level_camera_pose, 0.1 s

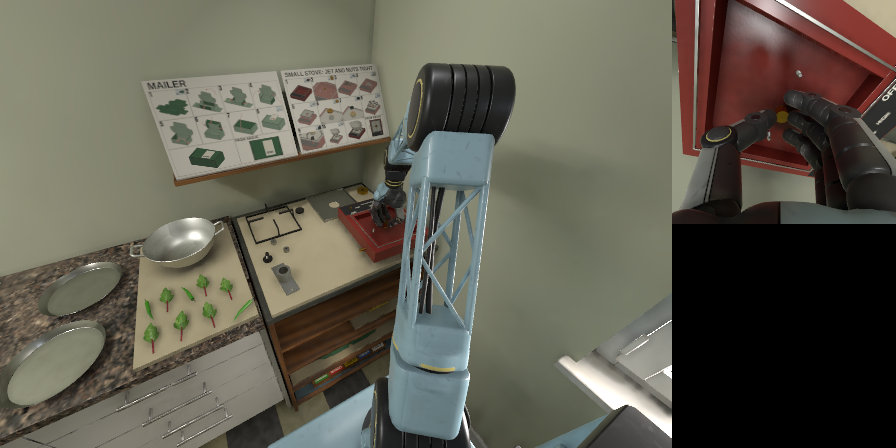R 201 624 798, 1 100 10, -71 -6 70, 13, tips 0 -22 175, 30 8 177, 0 15 178, -30 9 177. Camera 724, 0 63 78, 100 0 0
R550656450501600510429494570013t500500500i500500500m500500500r500500500

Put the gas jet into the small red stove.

R550656450500600510429493570000t500505498i500501500m500491497
